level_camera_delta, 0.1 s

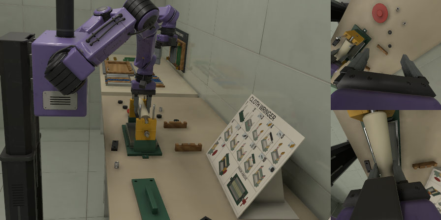R -59 468 1361, 0 100 0, 98 0 19, 39. L 24 304 1619, 0 100 0, 70 0 71, 89. Base. Camera 605, 3 32 95, 100 -8 0

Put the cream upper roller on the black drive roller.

R500501500500500500514 L500500500 B500500500
